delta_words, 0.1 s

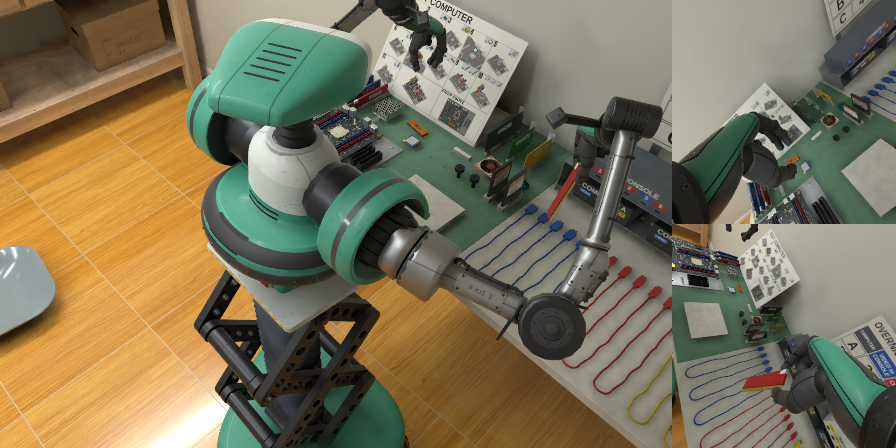R 435 765 827, 0 100 -2, 17 2 99, 16, tips 14 26 124, 15 68 125, 7 45 63, -10 43 56, -22 42 51. L 195 784 1202, 0 100 -2, -86 -1 -50, 28, tips 14 -25 125, 24 -68 125, 7 -68 125, -10 -40 66, -21 -40 59. Base. Camera 1964, -1 74 67, 100 1 0

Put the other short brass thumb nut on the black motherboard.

R right 6 down 2 near 5 tipaway 0 close 15t502519495i503481494m500499501r500500500l500500500 L right 5 up 1 near 5 tipaway 0 close 1t500500500i500500500m500500500r500500500l500500500 B506461508
